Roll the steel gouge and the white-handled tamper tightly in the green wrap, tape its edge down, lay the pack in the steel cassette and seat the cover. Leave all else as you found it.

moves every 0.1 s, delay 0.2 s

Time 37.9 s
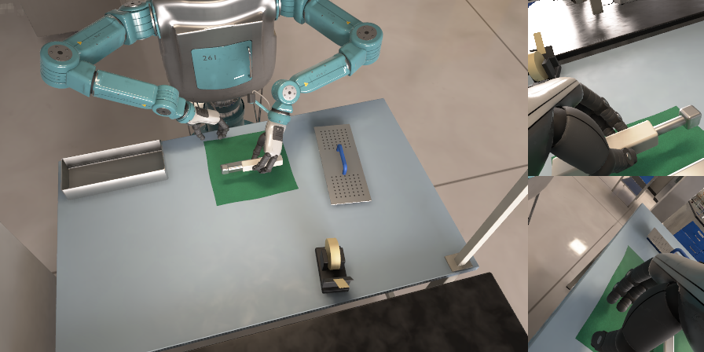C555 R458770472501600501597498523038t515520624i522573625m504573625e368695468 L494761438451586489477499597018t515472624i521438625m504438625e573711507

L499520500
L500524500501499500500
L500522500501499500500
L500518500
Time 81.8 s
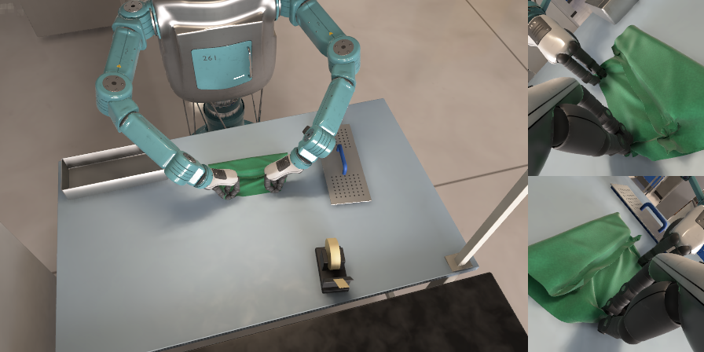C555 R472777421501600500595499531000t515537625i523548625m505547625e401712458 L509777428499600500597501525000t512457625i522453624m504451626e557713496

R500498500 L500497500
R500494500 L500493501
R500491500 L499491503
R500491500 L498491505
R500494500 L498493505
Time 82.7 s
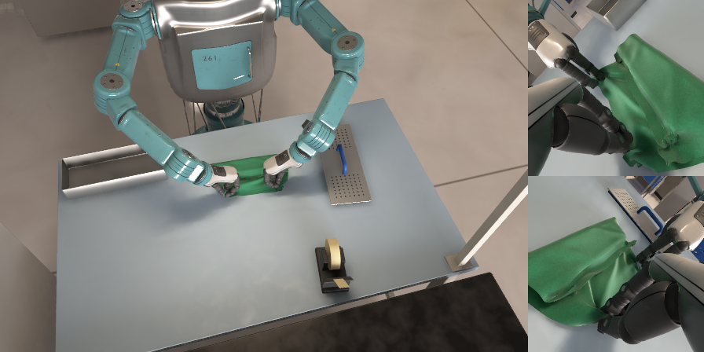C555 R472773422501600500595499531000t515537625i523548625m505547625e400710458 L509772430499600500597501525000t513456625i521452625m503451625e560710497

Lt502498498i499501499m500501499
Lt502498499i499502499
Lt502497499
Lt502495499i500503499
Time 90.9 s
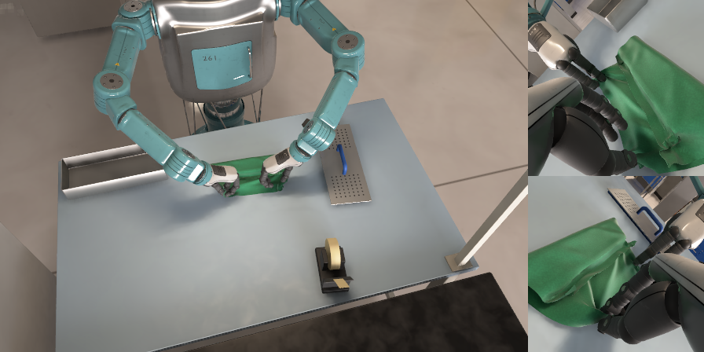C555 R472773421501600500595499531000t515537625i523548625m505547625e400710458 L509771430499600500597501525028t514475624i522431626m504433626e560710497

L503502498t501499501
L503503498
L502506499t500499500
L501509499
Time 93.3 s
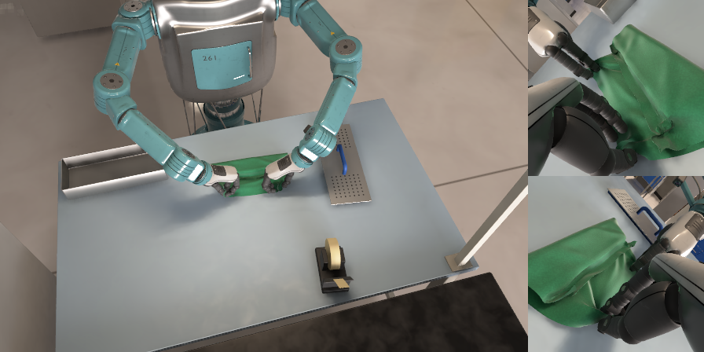C555 R472773422501600500595499531000t515537625i523548625m505547625e400710458 L510777429499600500597501525019t515471624i521437625m504438625e559714496

Lt500496500i500506500m500505500
Lt500496500i500506500m500505500
Lt500496500i500507499m500505500
Lt500496500i500508499m500506500
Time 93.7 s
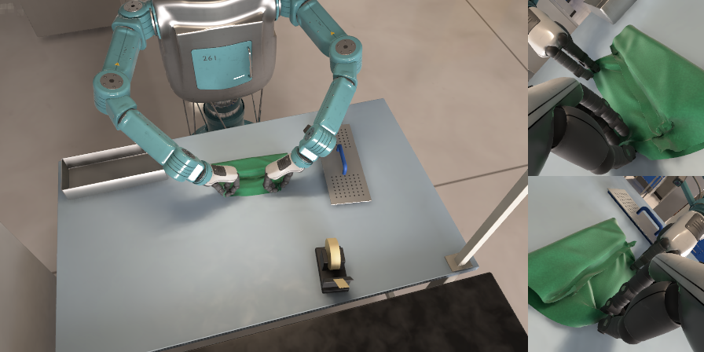C555 R472773422501600500595499531000t515537625i523548625m505547625e400710458 L510777429499600500597501525009t515466624i521441626m504444626e559714496

Lt500496500i500508499m500506500
Lt500496500i500505499m500506499
Lt500496500i499502499
Lt500495500i499500499m500502500
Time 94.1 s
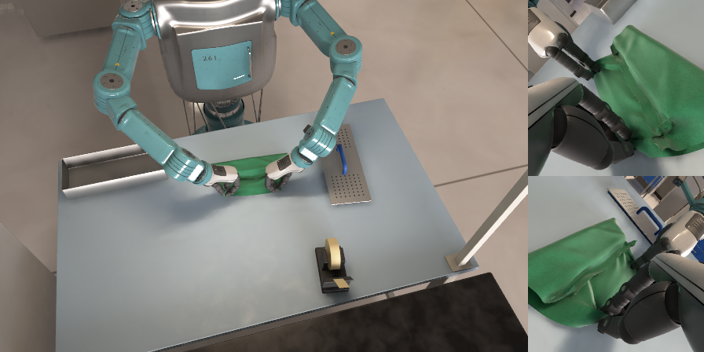C555 R472773422501600500595499531000t515537625i523548625m505547625e400710458 L510777429499600500597501525000t515462624i522446627m504450626e559714496

Lt500497499i499505498m500501500
Lt500492497i499509497m501503499
Lt501486495i499513495m501505497
Lt502484494i499512495m501505497
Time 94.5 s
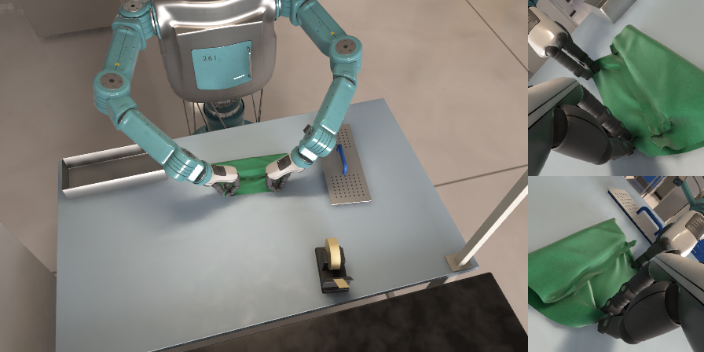C555 R472773422501600500595499531000t515537625i523548625m505547625e400710458 L510777429500600500597500525000t515461625i521449626m504452626e559714496

hold
L500501500
L499501500
hold
L499502500
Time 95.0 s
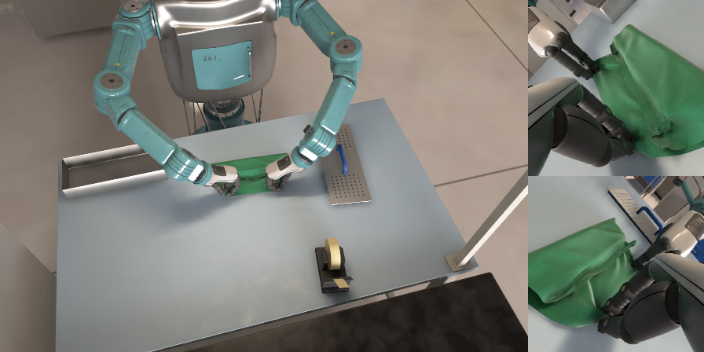C555 R472773422501600500595499531000t515537625i523548625m505547625e400710458 L510777429500600500597500525000t515461625i521450626m505454625e559714496

L499501500
L499501500
hold
L499501500
hold
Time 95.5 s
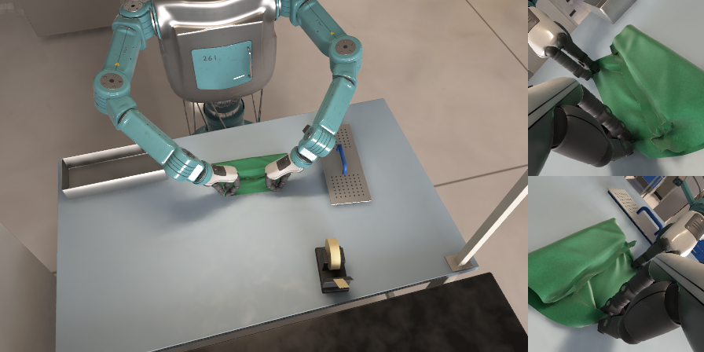C555 R472773422501600500595499531000t515537625i523548625m505547625e400710458 L510777429500600500597500525000t515461625i521450626m505454625e558714496

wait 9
L500499500
L500497500
L500493501
R500500500 L499491502
L498491503
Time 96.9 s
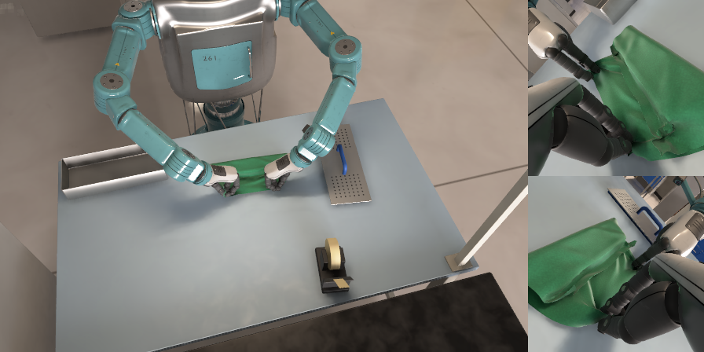C555 R472773421501600500595499531000t515537625i523548625m505547625e400710458 L509776429500600500597500525000t515458624i521453625m505455624e559713496

L498493503
L499495502t502488496
Li499508497m500499499
L500500500t502489496i499507497
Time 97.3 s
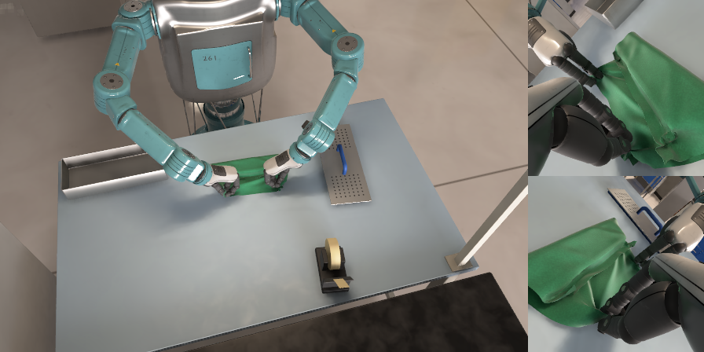C555 R472773422501600500595499531000t515537625i523548625m505547625e400710458 L509773430500600500597500525000t515458624i521451625m505455624e560711497

Lt501490497i499506497m500499499
Lt501496499i499504498m499499500
Lt501500500i500499500m499497501
Lt500501499
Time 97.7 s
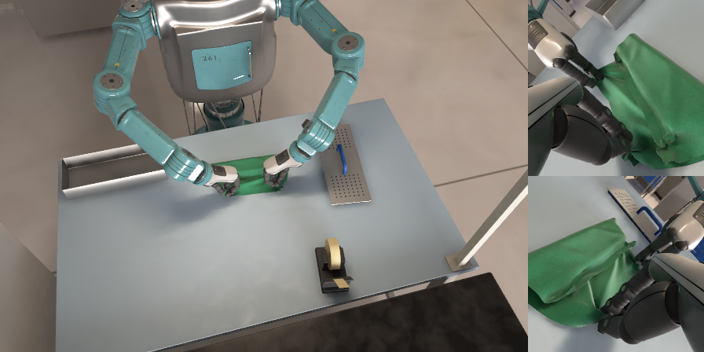C555 R472773422501600500595499531000t515537625i523548625m505547625e400710458 L509772430500600500597500525000t514458624i522451625m505453624e560711497

L500499500t500501499i501496501m500496501
L500495500t500507500i501490502m500491502
L500490500500499500500t501516501i502479502m499480502
L500485500500495500500t501521500i501475501m500479500
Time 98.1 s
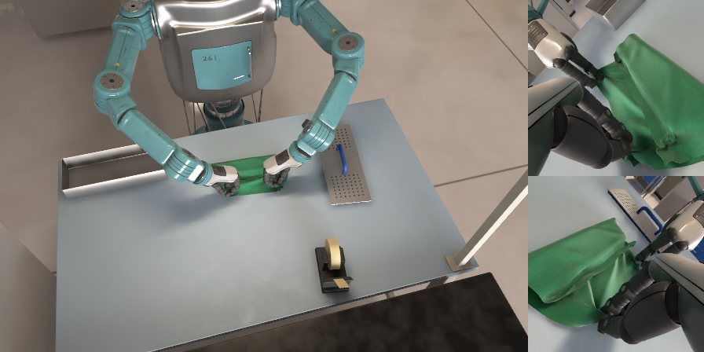C555 R472773422501600500595499531000t515537625i523548625m505547625e400710458 L509772430500600500597500525000t513461624i522451625m504448625e560711497

R500499501 L499483499500489500500i499480499m500484499
R499497502498501499500 L499487499500480500500m501491499e511479508
R498495504495502499500 L498492499500473500500m500496500
R498492507493503498500 L498494499500469500500t501501500
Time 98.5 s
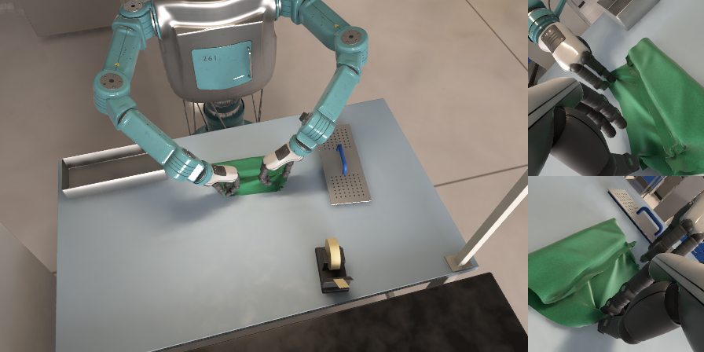C555 R473772422501600499595499531000t515537625i523548625m505547625e399709458 L509766430500600500592500540039t514481624i522426626m504427625e563705499

R498491509492503497500 L498494499500468500500t501499501i500500499
R497490510491503497500 L498494499500468500500
R497491511491503497500 L497494499500468500500
R497492512491502497500 L498495499500468501500e478462500
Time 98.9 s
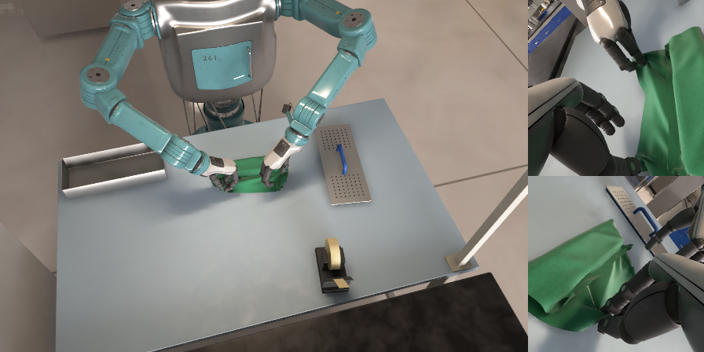C555 R472769425504599488596499527000t515537625i523548625m505547625e390704459 L508763429501600500565500576041t515481624i521425625m504425625e563691502

R497493512491501498500 L498495499500469501500e482476499
R497494512490500498500i497490496 L498495499500469500500e489492497
R497496512491500498500 L498495498500470500500e494503495
R497496510493499498500 L497495498500476500500e500511495
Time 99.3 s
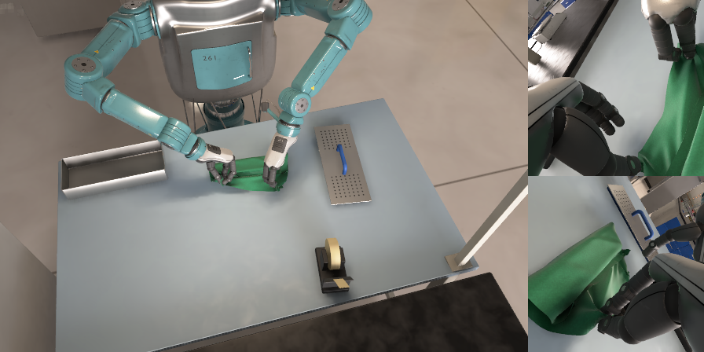C555 R470766429507596474597499525000t515537625i522548625m505547625e383698462 L507761429500600500526500596040t515480625i521425625m504425625e557681502

R498497507496499499500 L498497499500483500500e501510496
hold
hold
L500500500500500500500
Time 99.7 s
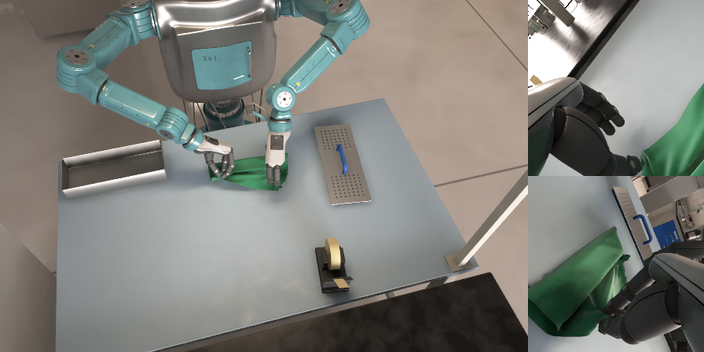C555 R470764432510594467597499526000t514537625i520549625m505547625e380694463 L507760428500600500501500600040t515480625i521425625m504425625e556684500

hold
hold
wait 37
L498501499503502500500
L496502498506506499500
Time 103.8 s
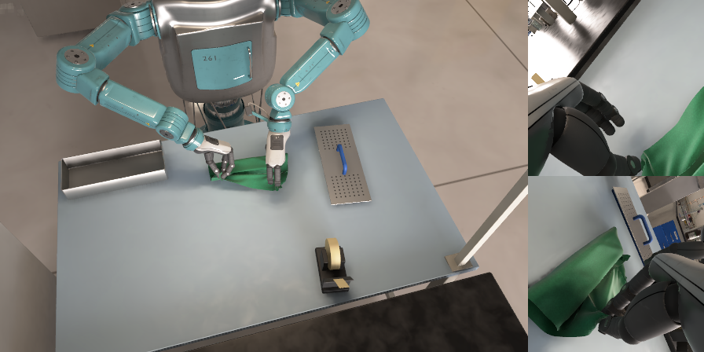C555 R470764432510594468597499526000t514537625i520549625m505547625e380695463 L507760428500600500501500600040t515480625i521425625m504425625e556684500

L494503496509509497500
L493504495512512496500
L491505495514513496500
L491505495514513497500
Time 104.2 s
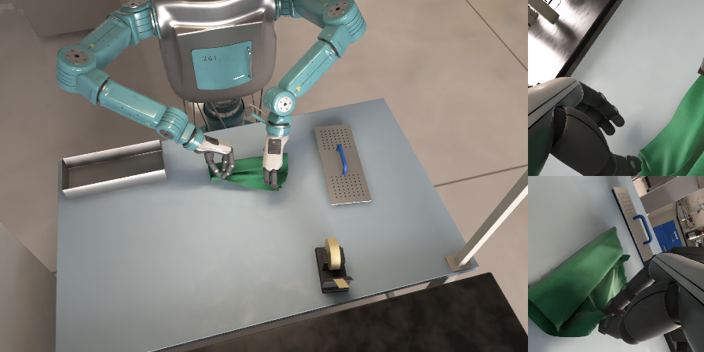C555 R470764432509594468597499526000t514537625i520549625m505547625e380695463 L504761428504599513513487598040t515480625i521425625m504425625e552687497

L491505496513514497500
L491505496513514496500
L491506495513513496500
L490507496513513497500
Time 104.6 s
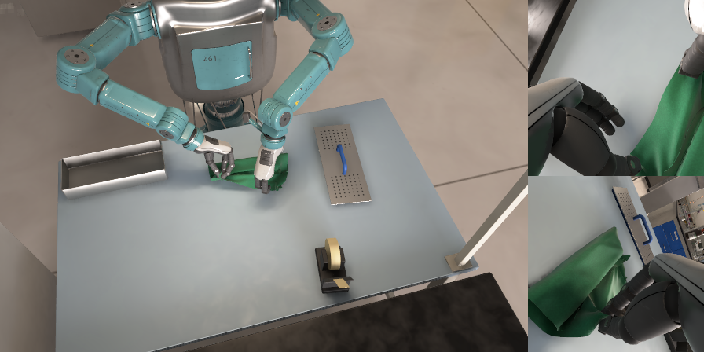C555 R470764432509594468597499526000t514537625i520549625m505547625e380695463 L501763426513594530530467590040t515480625i521425625m504425625e543694491

L490512499510510498500
L490517501506506498500
L491519502
L492519503
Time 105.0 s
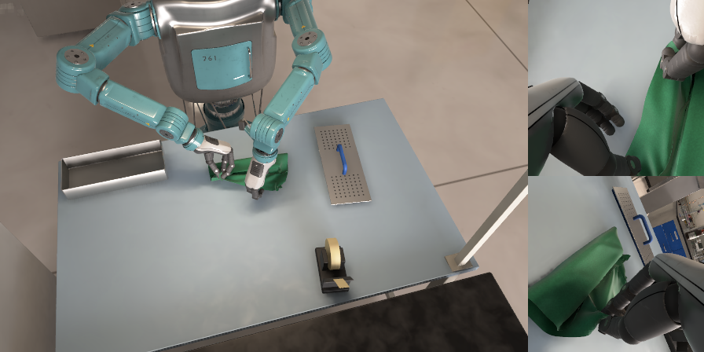C555 R470764432509594468597499526000t514537625i520549625m505547625e380695463 L497768426521588542541453579040t515480625i521425625m504425625e531703487

L495514506
L497508508
L500502509
L500501510
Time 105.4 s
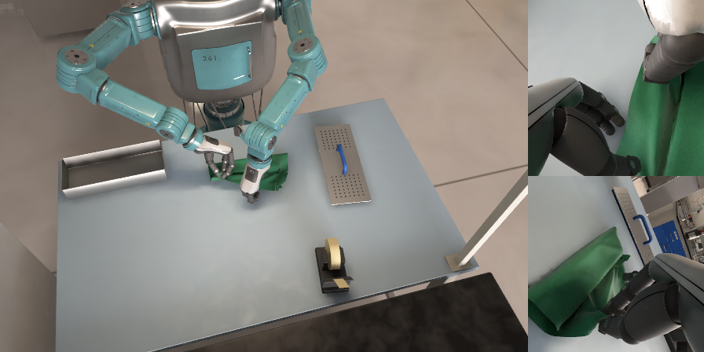C555 R470764432510594468597499526000t514537625i520549625m505547625e380695463 L495773428522588542541453578040t515480625i521425625m504425625e531705487

L500500512
L500499512
L503497509500498500500
L506496507500495500500
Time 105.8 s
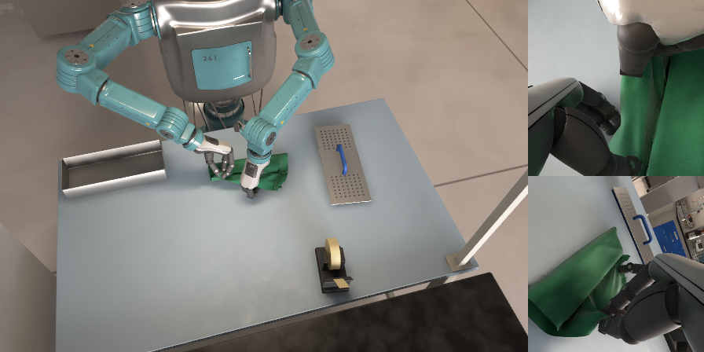C555 R470764432510594468597499526000t514537625i520549625m505547625e380695463 L495774433522588542541453579040t515480625i521425625m504425625e536703488

L508495506500491500500
L510493504499487501500
L512493503499484501500
L513494503498483501500
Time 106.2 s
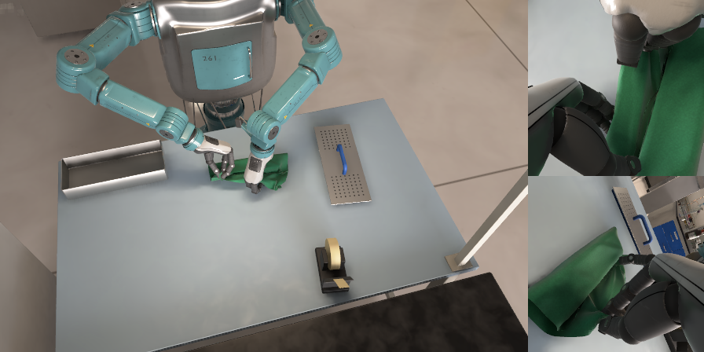C555 R470764432510594468597499526000t514537625i520549625m505547625e380695463 L498771436516589543531454583040t515480625i521425625m504425625e542699490

L511495503498485500500
L508496503499489500500
hold
L501499500500498500500
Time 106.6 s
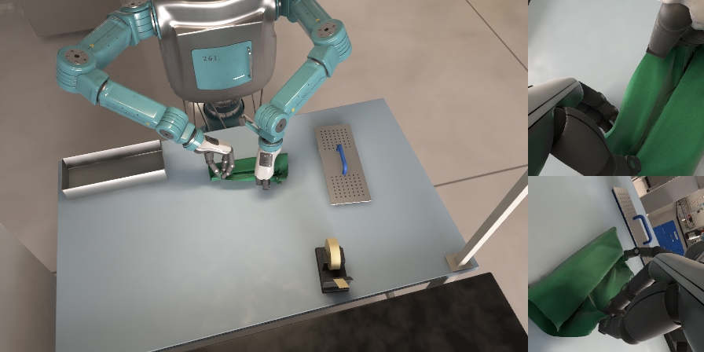C555 R470764432510594468597499526000t514537625i520549625m505547625e380695463 L502769437506590543513456589040t515480625i521425625m504425625e547696492

hold
hold
hold
hold
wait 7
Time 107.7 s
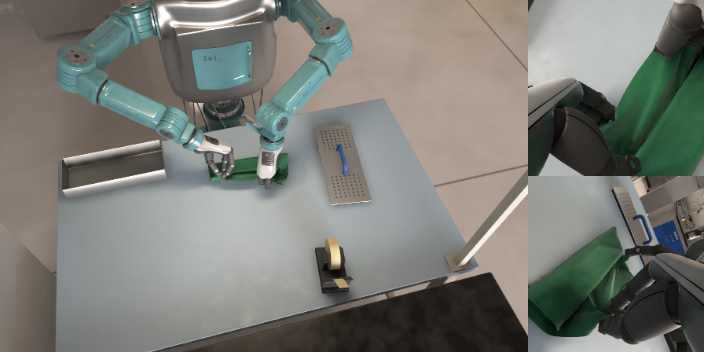C555 R470764432510594468597499526000t514537625i520549625m505547625e380695463 L502769437506590543511456589040t515480625i521425625m504425625e547696492

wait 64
Lt500499500m500501500
L500499499499500500500t500495500i500504500m500505500
L500499498498500501500
L500499498497500501500t500495500i500504500m500505500
L500499498497499500500t500495500i500504500m500505500
L500499498497499500500t500495500i500504500m500505500
L500499498497499500500t500495500i500504500m500505500
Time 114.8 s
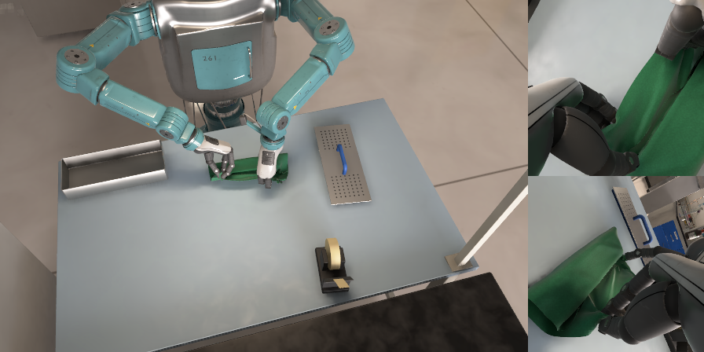C555 R470764432510594468597499526000t514537625i520549625m505547625e380695463 L502769436505591540511460591029t515475625i521430625m504431625e548695493

L500499498497499501500t500495500i500504500m500505500
L500499498497500501500t500496500i500504500m500505500
L500499498497500500500t500496500i500504500m500505500
L500499498497499500500t500495500i500504500m500506500
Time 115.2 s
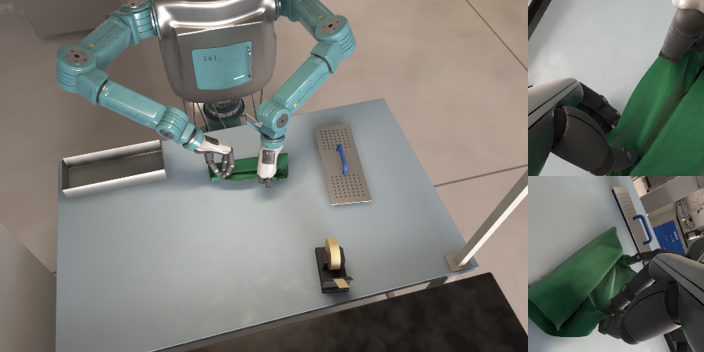C555 R470764432510594468597499526000t514537625i520549625m505547625e380695463 L502768435504593536511464593018t515469625i521435625m504438626e549695493

L500499497497499500500t500495500i500504500m500506500
L500499497497499500500t500495500i500504500m500506500
L500499498498500500500t500495500i500504500m500506500
Lt500495500i500504500m500506500
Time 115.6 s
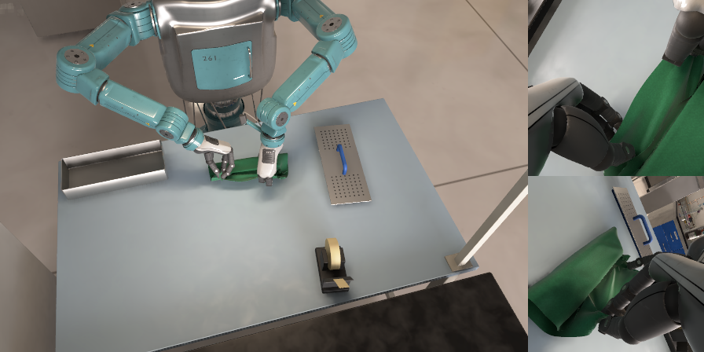C555 R470764432510594468597499526000t514537625i520549625m505547625e380695463 L502768434503595532510468594007t516464625i521440625m504444626e550694494

L500500500499500500500t500495500i500505500m500506500
Lt499494499i500505500m500506499
Lt499494499i500505500
Lt499495500i500505500
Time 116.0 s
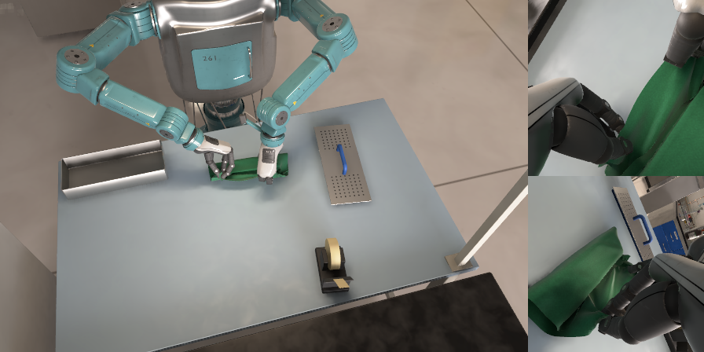C555 R470764432510594468597499526000t514537625i520549625m505547625e380695463 L502768434504595531510469595000t516459625i521445625m504451626e550693494

Li500506499
Lt500499499i500507498
Lt500493498i499505498
Lt500487496i498507497m501504498
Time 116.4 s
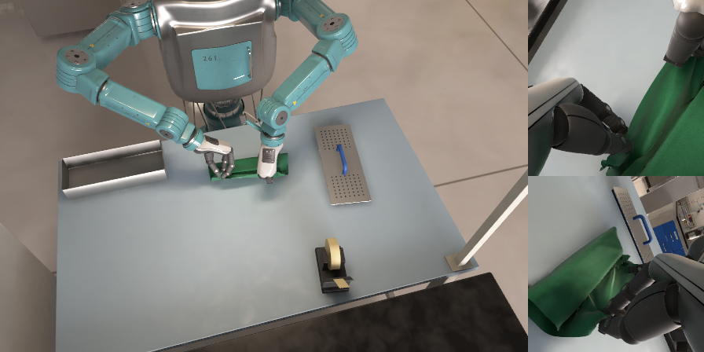C555 R470764432510594468597499526000t514537625i520549625m505547625e380695463 L502768433503595531510469595000t515458626i522446626m503452626e550693494

Lt501481494i498509496m501505497
Lt501480494i499511496m501506497
hold
hold
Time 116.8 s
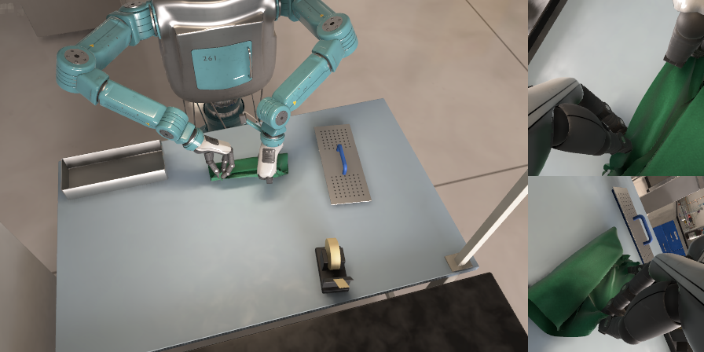C555 R470764432510594468597499526000t514537625i520549625m505547625e380695463 L502768433503595531510469595000t515457626i521445626m504452626e550694494

hold
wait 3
L500499502497499501500
R500500501499501500500 L500497505494499501500
L499495509490498501500
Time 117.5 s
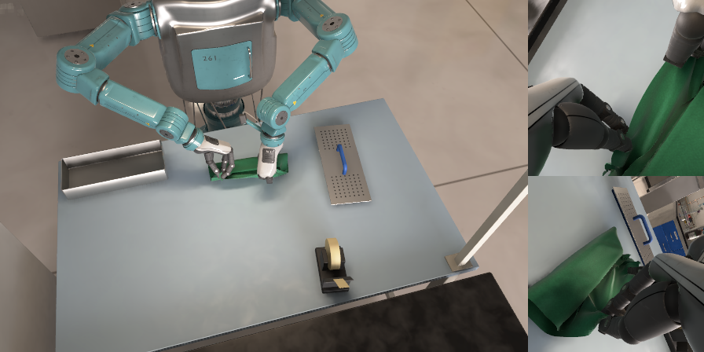C555 R470764432510594468597499526000t514537625i520549625m505547625e380695463 L502768434503595530510469595000t516456625i523445627m504452626e551693494

L498493512486498501500
R499500502497500499500e499493502 L497494514484497501500
R498501506494500498500 L497495515484497502500
R497501511492500498500e498485505 L497497517484498502500
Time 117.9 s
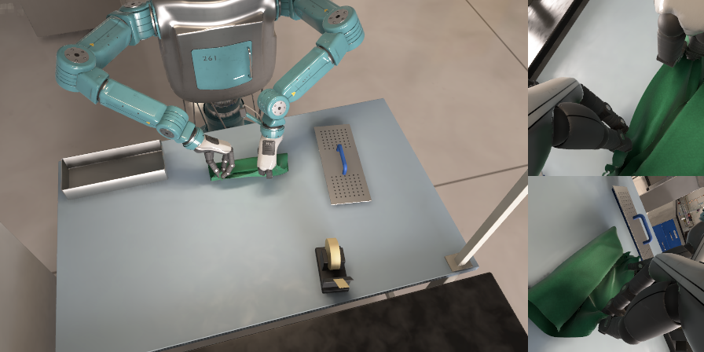C555 R470765432509594466597499525000t514537625i520549625m505547625e380693464 L501766437501599514507486599000t516456625i523445627m504452626e556688498

R496503514490500498500e494490505 L496499517484498501500e507499505
R496504515489500497500e486506504 L496501515485497501500e506506502
R497505514488500496500e478528502 L497503514485497501500e507511501
R498505512487500496500 L497504514485497500500
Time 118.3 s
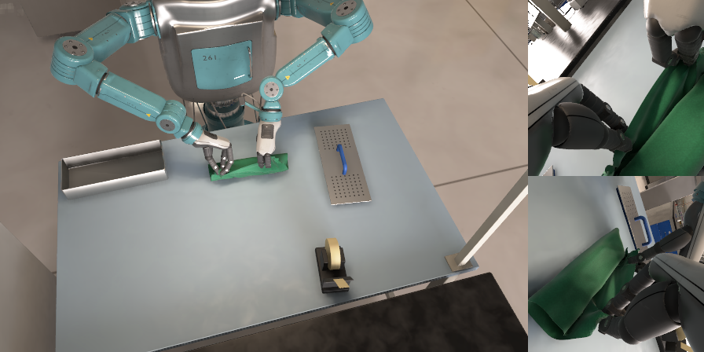C555 R468765436512588455597499525000t514537625i520549625m505547625e377690465 L500765443500600491504509600000t516456625i523445627m504452626e560687501

R497507511487500497500 L497507514485497500500
R497508508490500498500 L497508512485497500500
R497508507494500499500 L498508511487496500500
R498506505 L498506508490497500500
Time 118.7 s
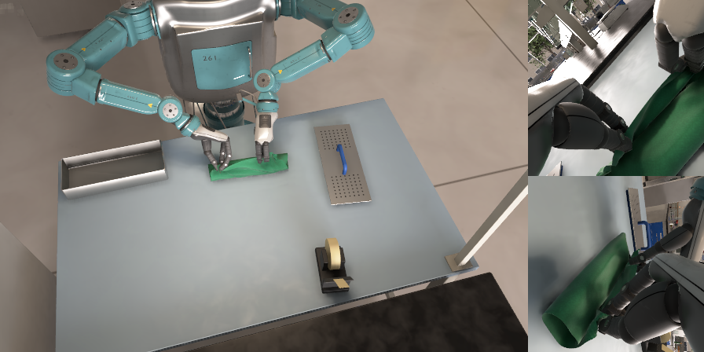C555 R467767441517579440597499525000t514537625i520549625m505547625e369704467 L498767448500595470499530595000t516456625i523445627m504452626e561694500

R499503504 L499504505494499500500
R499502502 L500503502497500500500
hold
hold
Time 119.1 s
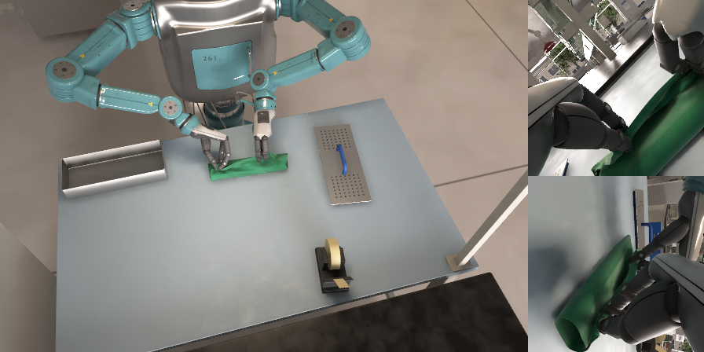C555 R467769443517576438597499525000t514537625i520549625m505547625e368707467 L498769450501591458496542591000t516456625i523445627m504452626e560700498

L499500500
hold
hold
hold
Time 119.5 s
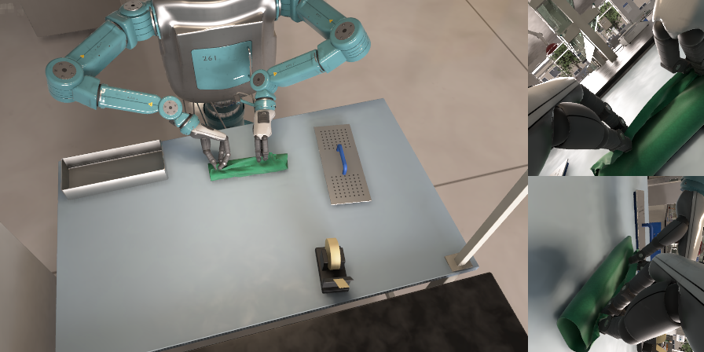C555 R467770443517576438597499525000t514537625i520549625m505547625e368707467 L498769450501591458496542590000t516456625i523445627m504452626e560700498

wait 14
L500500500501499500500t501483494
L500500501503498500500t500491497i498507497m500500499
L500500501505497500500t499507499i499493499m500487500
L499500501506496500500t500516499i499486499m500479500e495493498
L499500501506496500500t500521499i499482500m501482500
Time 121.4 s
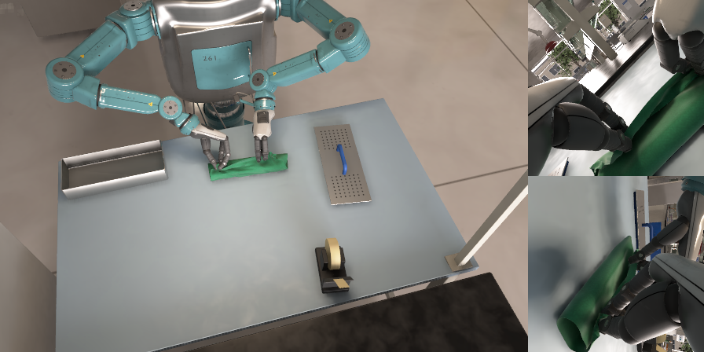C555 R467770443517576438597499525000t514537625i520549625m505547625e368707467 L498769451502592460495540592000t516456625i522445627m504452626e559699497

L499499502506496500500t500519499i499487499m501485499
L499500502506496500500i500495500m500493500
L498500502505496500500t500504500
L498501502504496500500
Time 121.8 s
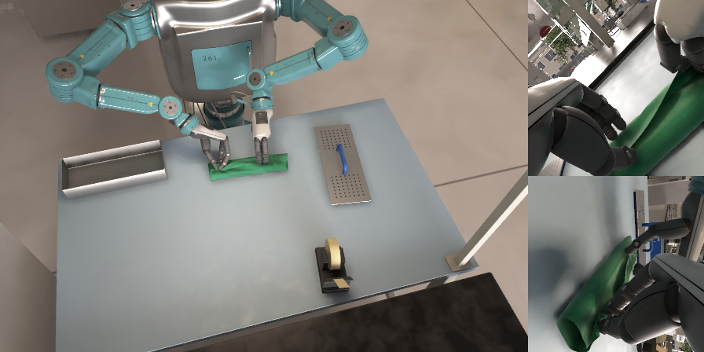C555 R467770443517576438597499525000t514537625i520549625m505547625e368707467 L497769452504595469489532594031t515475624i521428625m504430625e557697497

L498501502504497501500
L498502502503496501500
L498502502502496500500
L497503502501496500500
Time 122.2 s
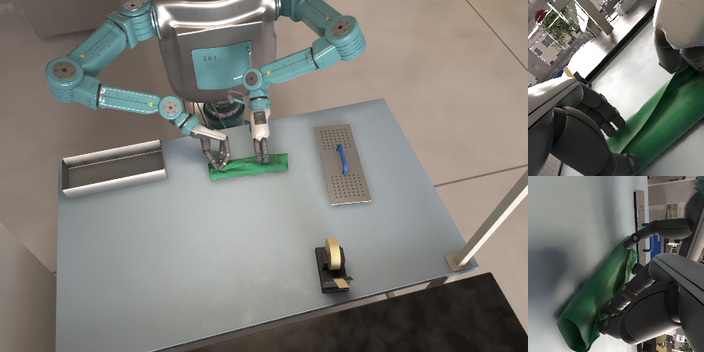C555 R467770443517576438597499525000t514537625i520549625m505547625e368707467 L496770453504597475484526595034t515478624i521429626m504428626e556697496

L497503503501496500500
L497503505500496500500
L497502506500497500500
L497502508500498500500e493500497
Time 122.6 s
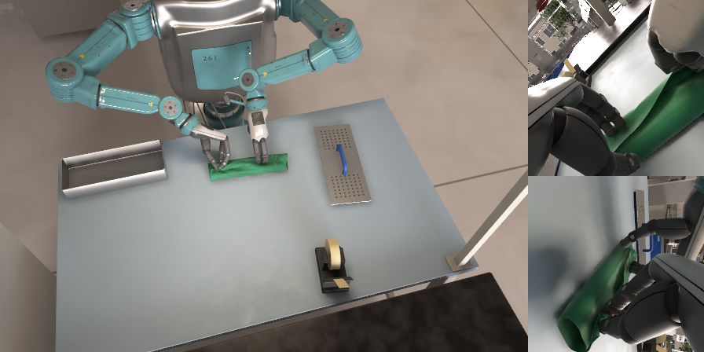C555 R467770443517576438597499525000t514537625i520549625m505547625e368707467 L496771454506597477478524595034t515478624i521429626m504428626e553699494

L497501509
L498501508
L498500506
hold
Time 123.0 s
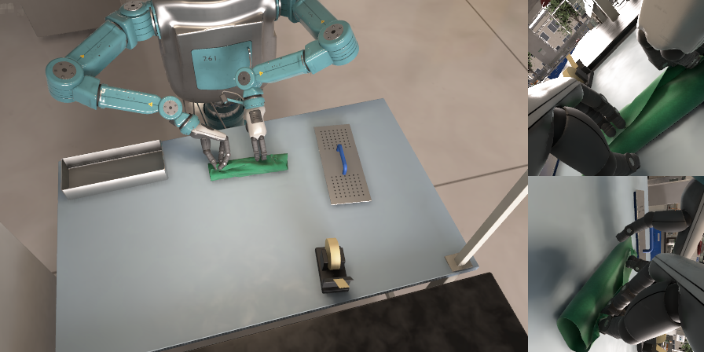C555 R467770443517576438597499525000t514537625i520549625m505547625e368707467 L494771457506597477476524594034t515478624i521429626m504428626e551699493

L499500501
hold
hold
hold
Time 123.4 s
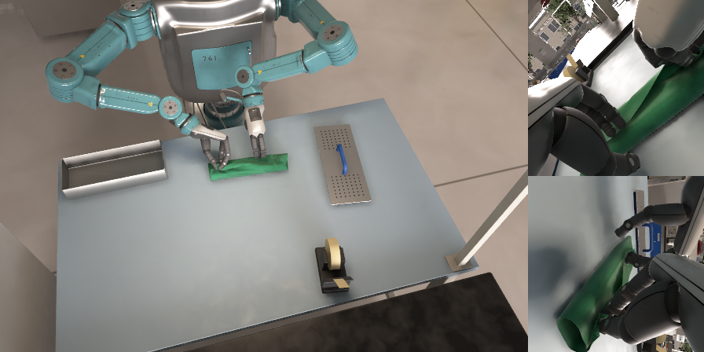C555 R467770443517576438597499525000t514537625i520549625m505547625e368707467 L494772458506597477476524594034t515478624i521429626m504428626e551699493

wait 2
Rt502516495i500490496m500497498
Rt501508497i501499499m499505500
Rt501495499i501513502m499516501
Rt500489500i499514500m499520501
Rt501487500i499521500
Rt500490500i500510498m500509500
Rt500496500i500509499
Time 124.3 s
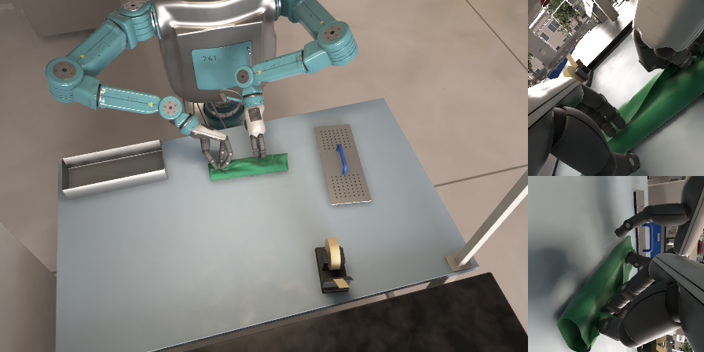C555 R467770443517576438597499525013t515531624i521557627m504563625e368707467 L494772458506597477476524594034t515478624i521429626m504428626e551699493

Ri500503500
Ri500502500
hold
hold
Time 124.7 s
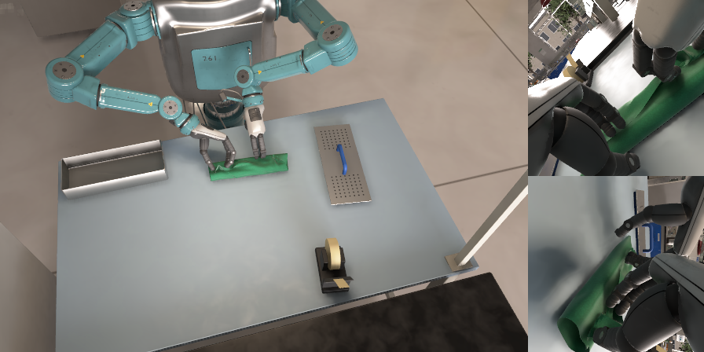C555 R467770443517576438597499525028t515525625i521568625m504568625e368707467 L494772458506597477476524594034t515478624i521429626m504428626e551699493

R500499501
hold
R500499501
R499498501
R499495501
R500490501
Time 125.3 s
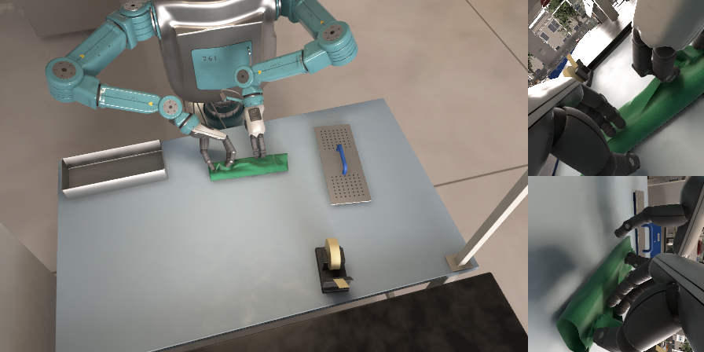C555 R467769443517576438597499525028t515525625i521568625m504568625e367707467 L494772458506597477476524594034t515478624i521429626m504428626e551699493

R501483500501500500500
R502479498503500500500
R505485495509500502500
R508492492515499504500e525455496
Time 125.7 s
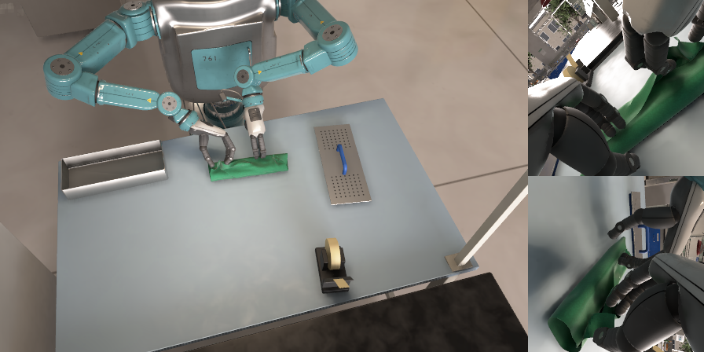C555 R467764443517577439597499525028t515525625i521568625m504568625e367702468 L494772458506597477476524594034t515478624i521429626m504428626e551699493

R509494489517500505500
R508494487515501504500e528465498 Le500499500
R507497488514501503500e517493496
R507499490514501503500e508515492
